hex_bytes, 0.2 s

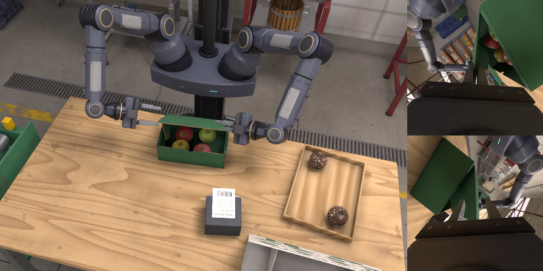R -154 1090 995, 95 28 11, 14 -73 66, 48. L 78 1091 958, -89 23 38, -8 76 -64, 8. Base. Camera 1246, 2 77 64, 100 -2 0

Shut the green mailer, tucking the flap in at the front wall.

6CB8EF6BF962A3D6E25D07FF7FF804800800800FFF800800800
